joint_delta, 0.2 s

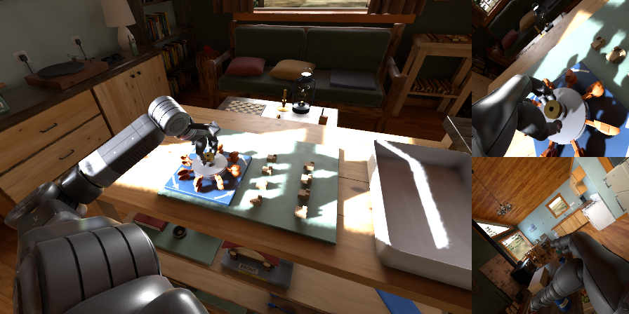R joints 30 133 23 130 -118 77 -21, 362 -353 601, 100 3 -9, 5 -97 23, 96, tips 15 -12 123, 21 106 124, 4 106 125, -13 107 122, -28 104 102. L joints -26 62 45 116 54 -79 31, 353 543 88, 0 -1 -100, -89 -46 0, 35, tips 15 -22 124, 24 -72 125, 6 -72 125, -10 -40 65, -22 -39 59. Torso joints 272. Base. Head 49 38. Camera 74 66 533, 49 59 -64, 75 -66 -4

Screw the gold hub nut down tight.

L494496521468576530359492t500496500i500503500m500504500r500500501l500500500 B500500500 E500500
